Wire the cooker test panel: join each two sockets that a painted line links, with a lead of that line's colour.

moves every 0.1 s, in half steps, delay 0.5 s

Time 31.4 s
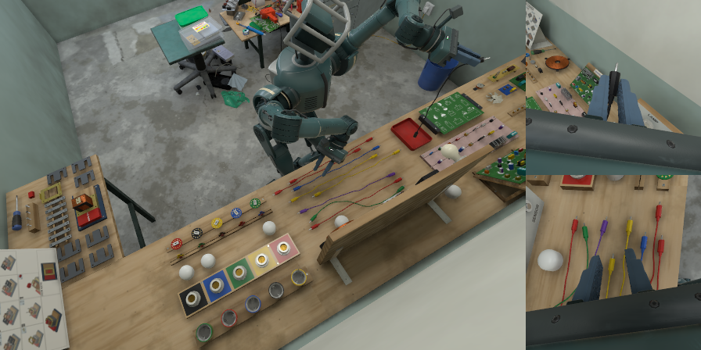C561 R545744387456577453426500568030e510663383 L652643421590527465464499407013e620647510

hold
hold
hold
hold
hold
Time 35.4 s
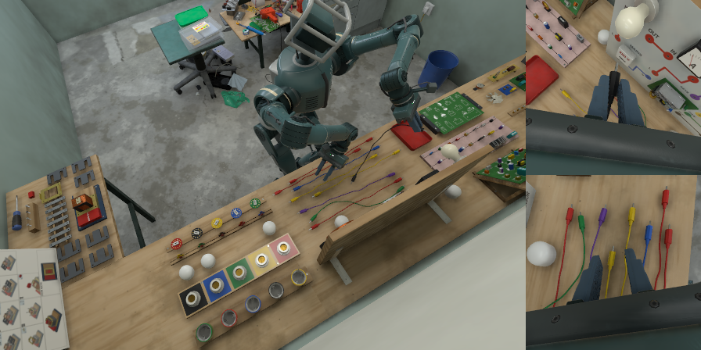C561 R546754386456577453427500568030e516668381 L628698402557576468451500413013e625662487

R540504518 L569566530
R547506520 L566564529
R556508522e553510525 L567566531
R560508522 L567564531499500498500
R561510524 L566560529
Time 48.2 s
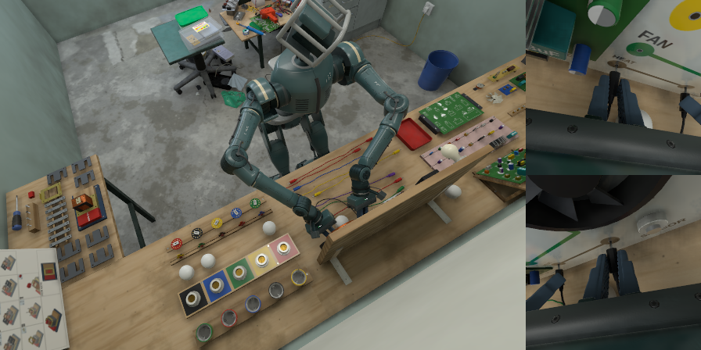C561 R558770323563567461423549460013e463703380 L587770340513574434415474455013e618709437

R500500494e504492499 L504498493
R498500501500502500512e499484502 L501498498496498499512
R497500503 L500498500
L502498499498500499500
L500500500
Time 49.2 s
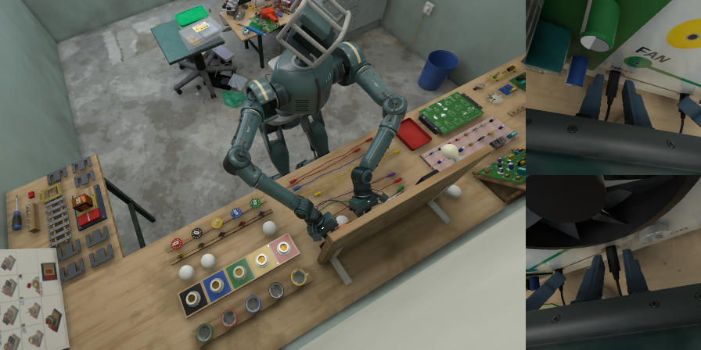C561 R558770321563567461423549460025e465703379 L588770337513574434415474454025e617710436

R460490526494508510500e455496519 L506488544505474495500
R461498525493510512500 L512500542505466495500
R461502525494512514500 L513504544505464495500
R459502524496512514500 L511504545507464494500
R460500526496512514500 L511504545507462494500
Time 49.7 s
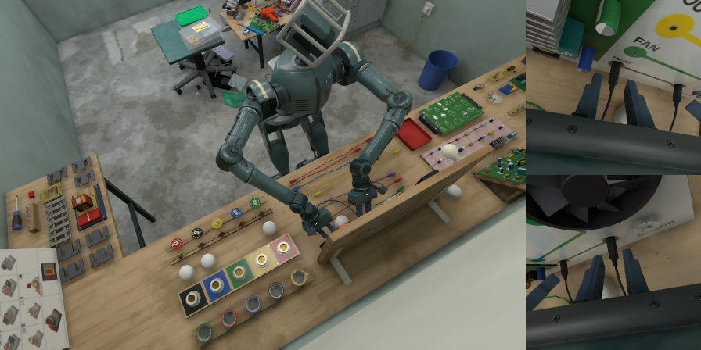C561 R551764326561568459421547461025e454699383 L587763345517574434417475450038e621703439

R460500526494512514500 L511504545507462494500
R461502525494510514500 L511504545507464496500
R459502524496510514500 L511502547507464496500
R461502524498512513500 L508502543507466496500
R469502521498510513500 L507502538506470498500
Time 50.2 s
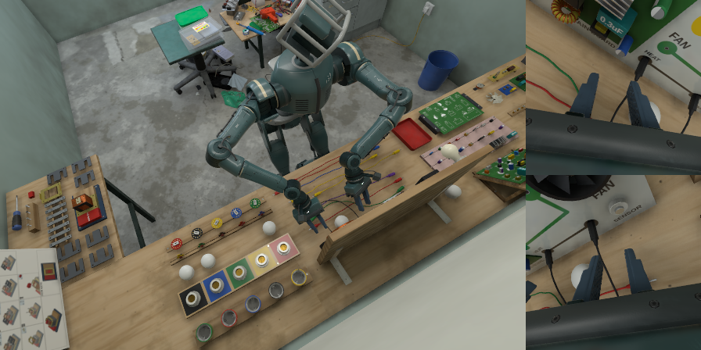C561 R540763333548572450412535467030e446699387 L589763357540575447435482426038e618701437

R482500511 L504502522504482499500
R493500504 L502502508
hold
hold
hold
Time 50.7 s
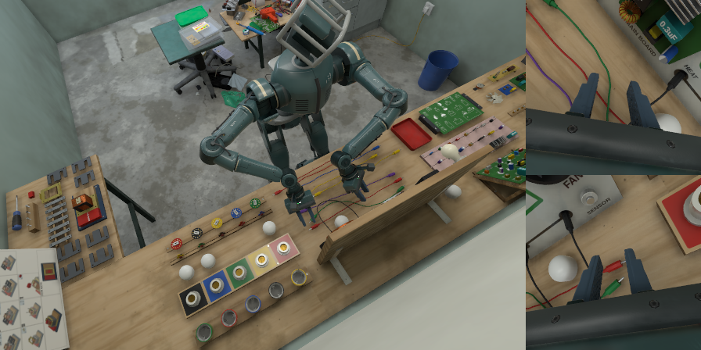C561 R529764340533575442406523475030e441699390 L592764369557576468463489408038e614701435

hold
B500502500
B500507501
B500515501
B500523501
B500528501
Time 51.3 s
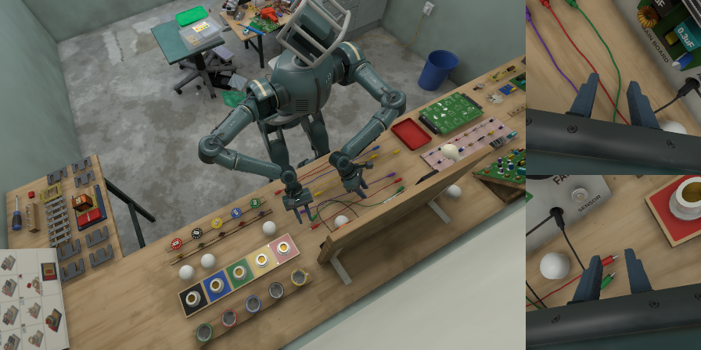C561 R527764341531575442405520476030e440699390 L592764371559576471467490406038e613702435

B500531501
B500531501
B500530501
B500527501
B500521501
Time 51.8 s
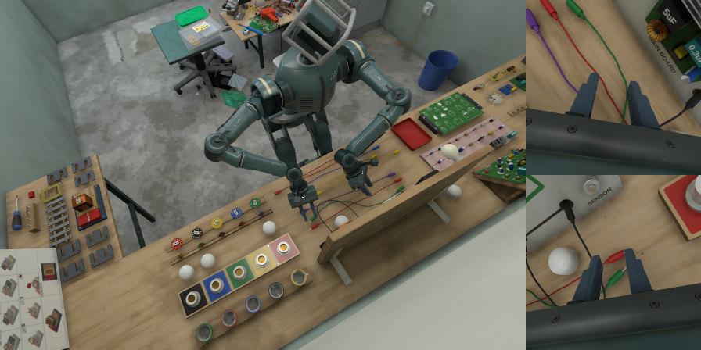C561 R536764345531575442405520476030e449699394 L601764376559576472468490406038e621702440

B500513501
hold
hold
hold
hold
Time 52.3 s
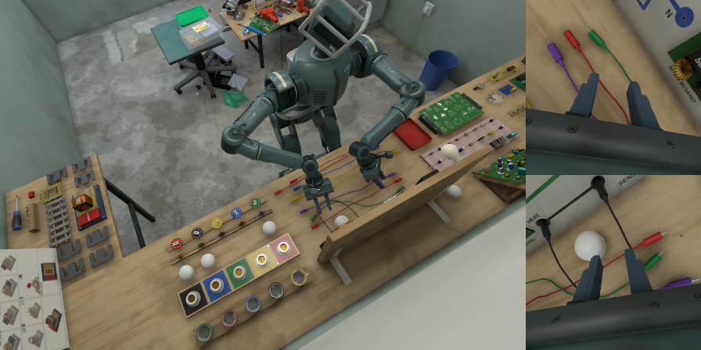C561 R550764352531575442405520475030e463699401 L615764383559576472468490406038e635702447

hold
hold
R493500491499504504500 L510500499502486499500
R487502483497510511500 L523502500506472498500
R484502480496512514500 L529504500508466498500
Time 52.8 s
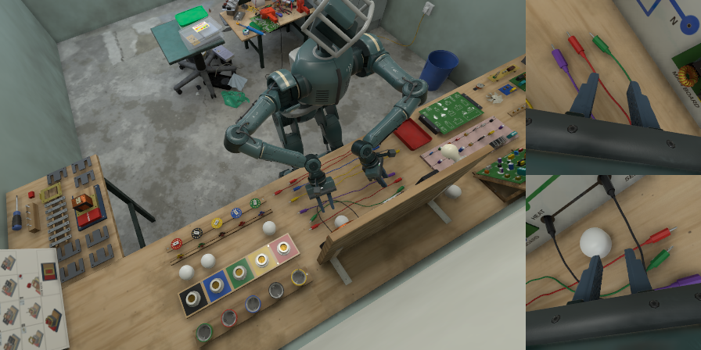C561 R551764353531575442405520475030e464699401 L616764384559576472468490406038e636702448

R482502480496512516500 L529502500508466500500
R482500480498512515500 L527502501506464500500
R484500480498512513500 L527502499506464500500
R484502480498510513500 L525502499506468500500
R485502483499508513500 L521502500506472500500
R491500492500506506500 L511502501504484499500
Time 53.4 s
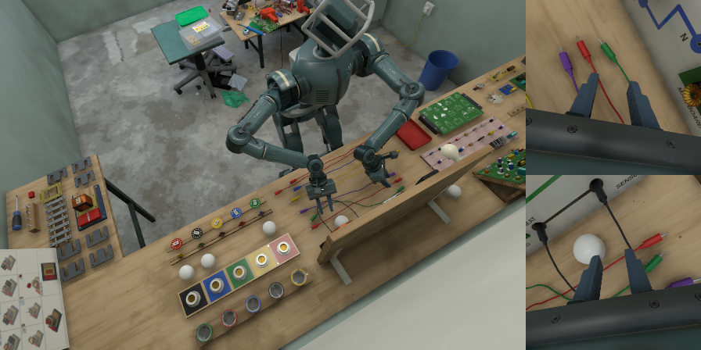C561 R548764349521576439403512481030e467698399 L621765384564576487487494401038e632704446

hold
L500498500500500500500
R500500500
hold
hold
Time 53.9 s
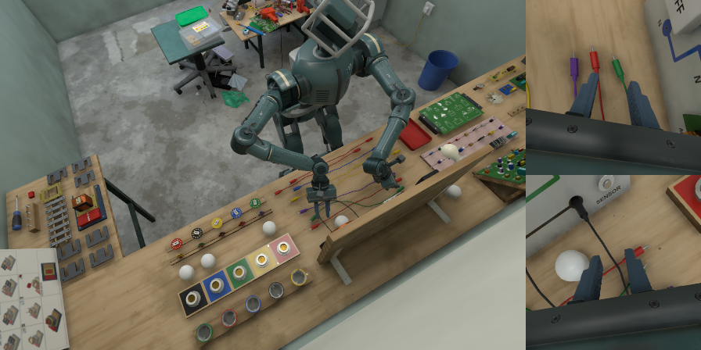C561 R545764345507577436401501490030e471697397 L627765384563577510516500401038e625708444

hold
L512506499497496511500
L524512497494492523500
L532516495494490529500
L532516495494490531500
L530518496493492527500
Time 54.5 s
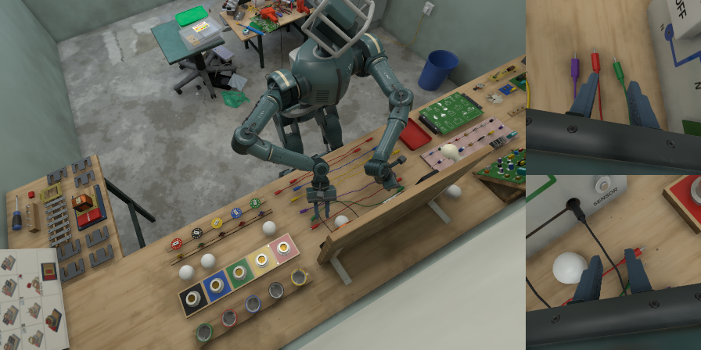C561 R544764344506577436400500491030e471697397 L627765384563577512518500402038e624708443

L526522497494494523500
L517532495496496514500
L512540497498498507500
L506542498
L506534498
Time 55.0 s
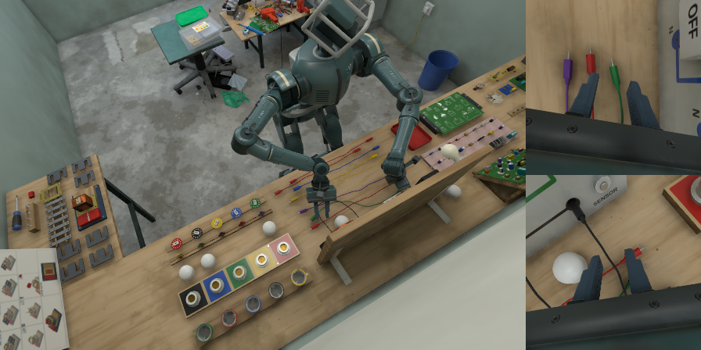C561 R544764344506577436400501491030e471697397 L634768383544589511525500403038e633709446

L502528499
L502522499
L500514500
hold
hold
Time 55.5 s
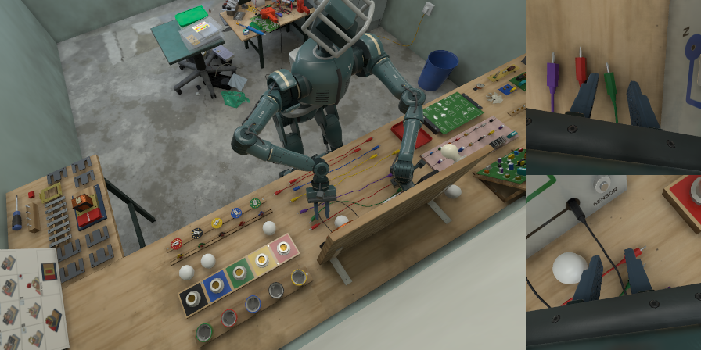C561 R544764344506577436400500491030e471697397 L638778382536593510527500404038e638714448

L500502500500500500462
hold
hold
hold
hold
hold
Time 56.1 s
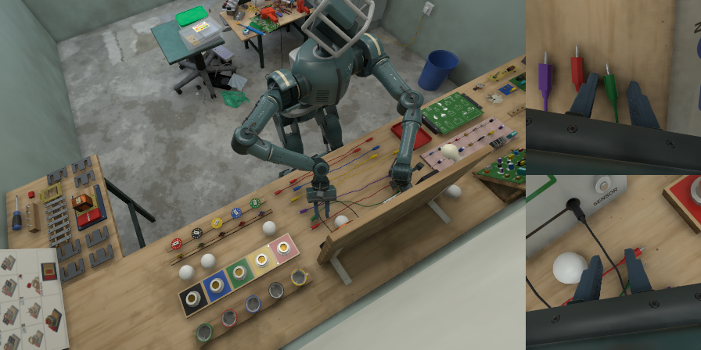C561 R544764344506577436400500491030e471697397 L638782382536593510527500404038e637716448

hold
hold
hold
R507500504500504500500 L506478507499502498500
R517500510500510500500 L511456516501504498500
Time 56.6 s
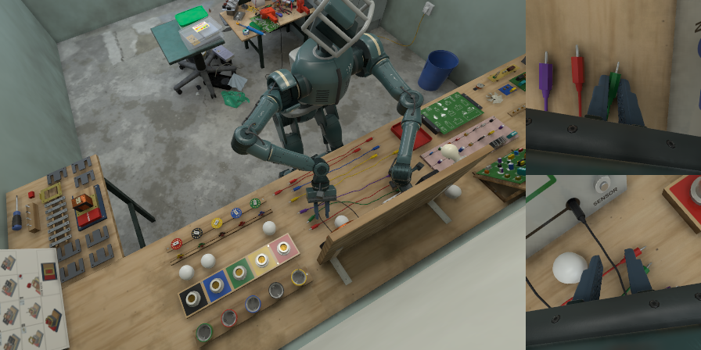C561 R544764345506577436400500491030e471697397 L638782382536593510527500404013e637716448

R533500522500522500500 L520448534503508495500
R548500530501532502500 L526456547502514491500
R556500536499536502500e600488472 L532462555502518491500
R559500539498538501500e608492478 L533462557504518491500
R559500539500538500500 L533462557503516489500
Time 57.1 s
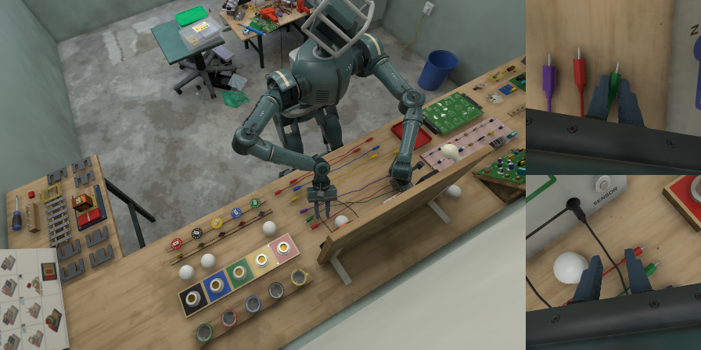C561 R545764345505577436400501493030e472697397 L639778383537592509526499403013e638715448

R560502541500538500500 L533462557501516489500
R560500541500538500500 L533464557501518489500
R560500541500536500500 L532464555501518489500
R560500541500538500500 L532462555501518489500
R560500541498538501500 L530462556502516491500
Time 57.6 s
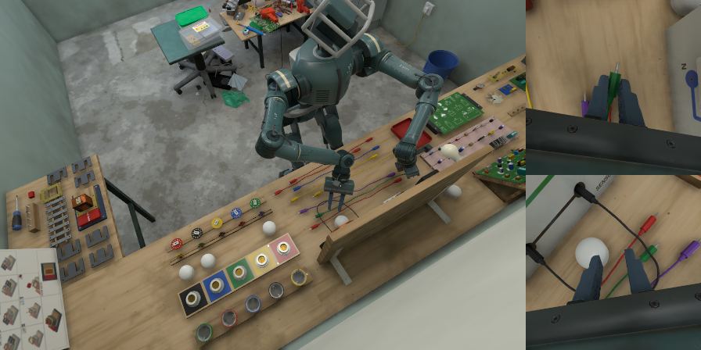C561 R559764354484576437403500524030e494695390 L646767396545589505512499401014e654706458

R562500543498538501500e594514525 L530462556501516489500
R562502543500536500500e593502534 L532464555499518490500
R562502543500538500500e591498543 L533464557499518490500
R560500543500536500500e588502548 L532464555499516490500
R555500540500534500500e578514547 L528466548499516490500
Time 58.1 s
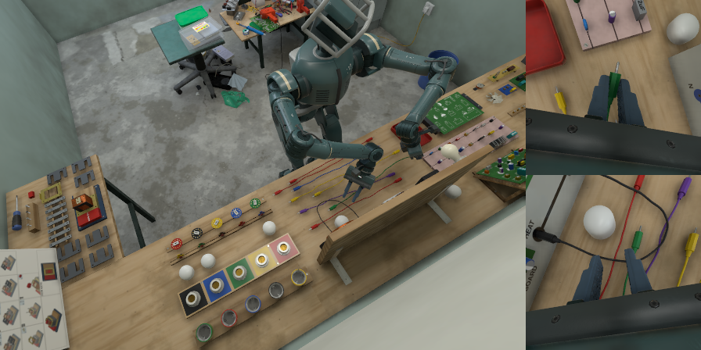C561 R577764367461576448420500560030e526699392 L655756413555584496494499400013e669696475

R549500532500528500500 L522470542498514492500
R528502519500516500500 L513482523
L504494507501502498500
L500500500
R499500498499500498500
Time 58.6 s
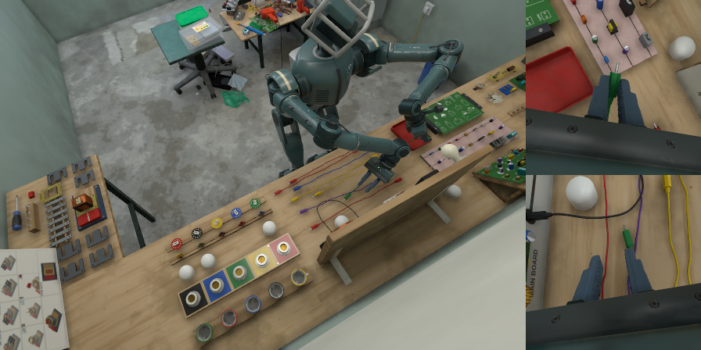C561 R592765379447576463442499582030e547700401 L663747427561578486479499402013e676692489

hold
hold
R471510494500496500500
R445522491500494500500
R443534491500496500500
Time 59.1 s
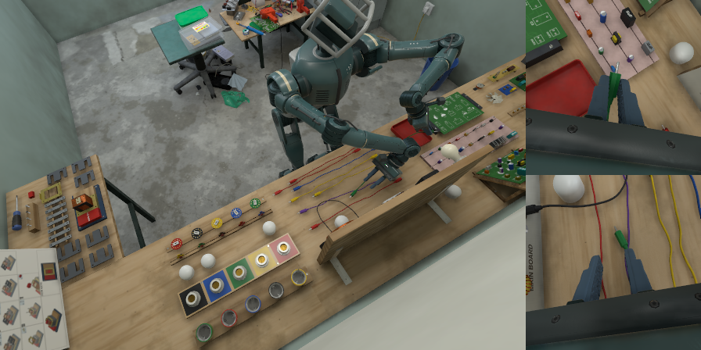C561 R597765382443576469451499587030e555703407 L665744431562576483474500404013e679691497

R459540493500496500500
R474544495
R484544496
R491538498
R495528497500500500496
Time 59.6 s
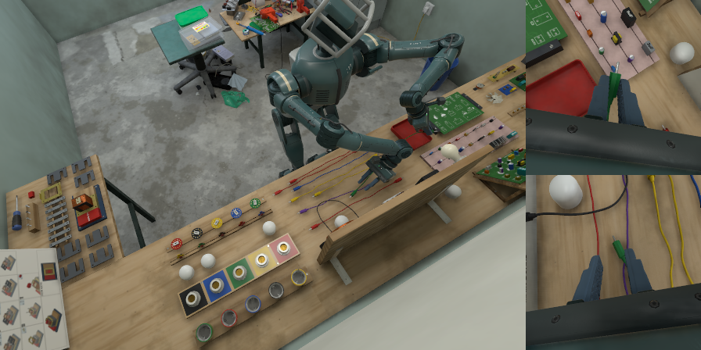C561 R588769381445577467449500586030e547702401 L665744431562576483474500403013e679691497

R502516493
R507506488500500500494
R509500487
R509500487
R506500490
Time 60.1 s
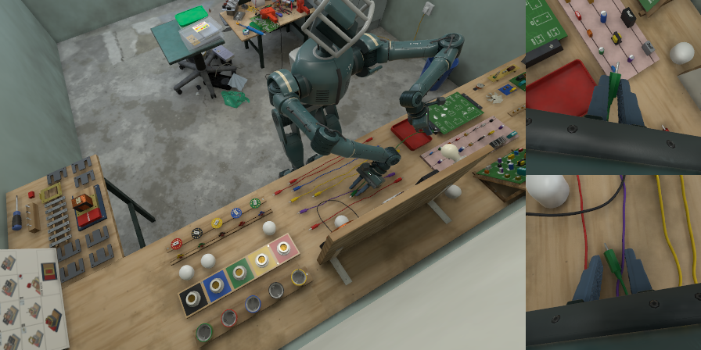C561 R584779379445576466448500585028e545707399 L665744431562577483474500403013e679691497

hold
hold
hold
hold
hold
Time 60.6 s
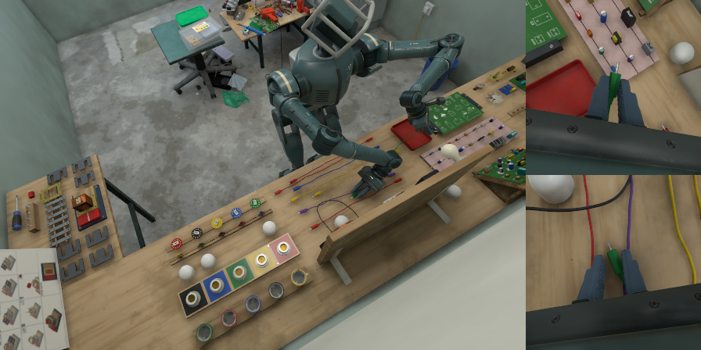C561 R586780376445576466448500585022e547708400 L665744431562577483474500403013e679691497

hold
R504500499
R508500498
R506504498
R502506499
hold
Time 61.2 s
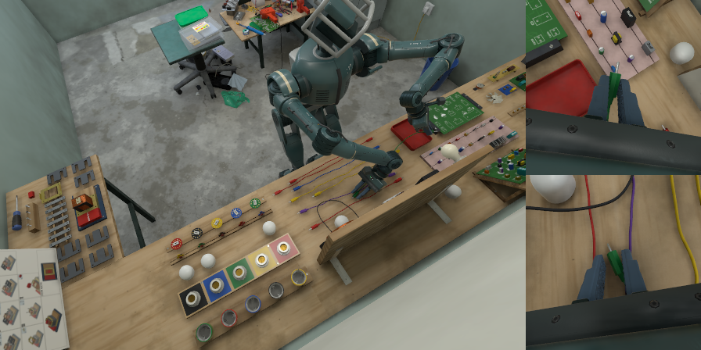C561 R586780376445576466448500585022e547708400 L665744431562576483474500403013e679691497

hold
R500504500500500500478
hold
hold
hold
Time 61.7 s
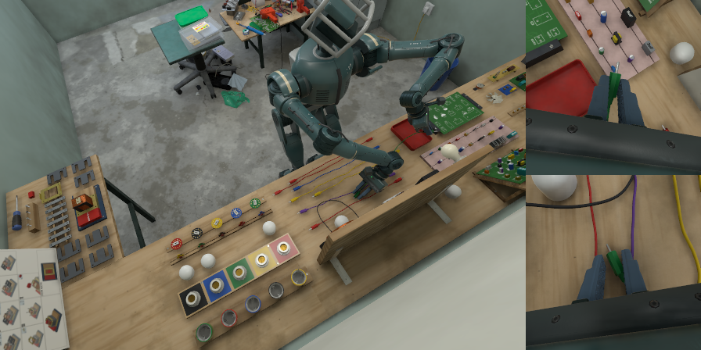C561 R587780376445576466448500585022e548709400 L665744431562576483474500403013e679691497

hold
hold
hold
R500484500 L500496500
R500462500 L500488500
